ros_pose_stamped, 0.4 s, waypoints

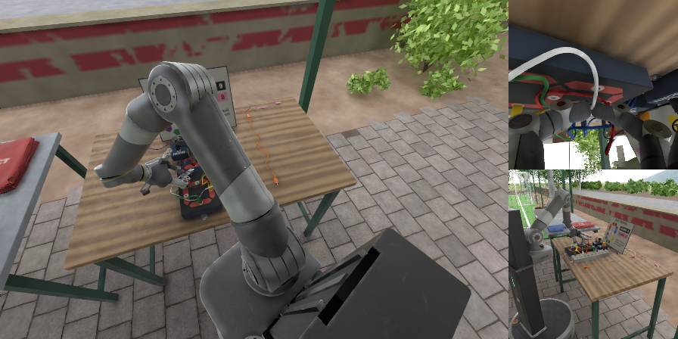R 573 15 865, 11 -66 -74, 99 4 11, 0, tips 0 -14 159, 30 126 156, 0 7 161, -30 127 155. Base. Head -41 53. Camera -4 108 1559, 46 -39 -80, -65 -76 0
pose: {position: {x: 0.5734, y: 0.0148, z: 0.8654}, orientation: {x: 0.662, y: 0.659, z: -0.209, w: 0.290}}
gripper: {position: 0.0000}
thumb: {thumb_x: 0.0000, thumb_y: -0.0144, thumb_z: 0.1591}
index: {index_x: 0.0303, index_y: 0.1263, index_z: 0.1555}
middle: {middle_x: 0.0000, middle_y: 0.0074, middle_z: 0.1612}
ring: {ring_x: -0.0303, ring_y: 0.1271, ring_z: 0.1547}
base: {forward: 0.0000, left: 0.0000, turn_left: 0.000}
head: {pan: -0.707, tilt: 0.923}

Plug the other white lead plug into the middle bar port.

pose: {position: {x: 0.5811, y: 0.0935, z: 0.8758}, orientation: {x: 0.490, y: 0.795, z: -0.135, w: 0.332}}
thumb: {thumb_x: 0.0000, thumb_y: -0.0023, thumb_z: 0.1516}
index: {index_x: 0.0303, index_y: 0.1269, index_z: 0.1549}
middle: {middle_x: 0.0000, middle_y: -0.0110, middle_z: 0.1491}
ring: {ring_x: -0.0303, ring_y: 0.1281, ring_z: 0.1537}
